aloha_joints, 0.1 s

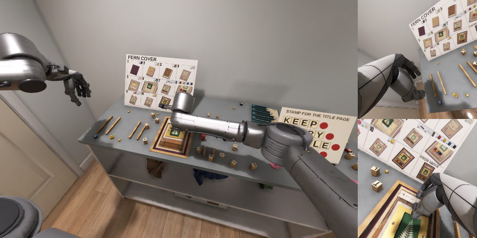R joints 73 13 -75 85 36 -77 94, 676 160 16, -2 15 -99, 100 -1 -3, 6, tips 17 35 122, 18 66 124, 7 48 71, -11 45 64. L joints 52 115 -58 129 73 -50 60, 519 522 212, 0 0 -100, -97 -26 0, 43, tips 14 -21 134, 25 -80 135, 6 -81 135, -12 -81 131. Torso joints 649. Base. Head 14 41. Camera 136 23 535, 73 18 -66, 24 -97 0
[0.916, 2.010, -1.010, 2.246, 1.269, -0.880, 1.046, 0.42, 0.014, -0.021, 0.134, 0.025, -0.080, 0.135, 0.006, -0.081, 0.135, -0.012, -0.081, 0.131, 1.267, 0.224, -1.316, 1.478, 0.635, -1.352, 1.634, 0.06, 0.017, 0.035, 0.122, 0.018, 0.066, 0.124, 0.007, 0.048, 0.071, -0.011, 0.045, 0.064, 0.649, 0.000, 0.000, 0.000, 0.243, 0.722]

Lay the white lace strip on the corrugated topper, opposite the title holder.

[0.916, 2.010, -1.010, 2.246, 1.269, -0.880, 1.046, 0.42, 0.014, -0.021, 0.134, 0.025, -0.080, 0.135, 0.006, -0.081, 0.135, -0.012, -0.081, 0.131, 1.267, 0.224, -1.315, 1.478, 0.635, -1.352, 1.634, 0.05, 0.017, 0.035, 0.122, 0.018, 0.066, 0.124, 0.007, 0.048, 0.071, -0.011, 0.045, 0.064, 0.649, 0.000, 0.000, 0.000, 0.242, 0.722]
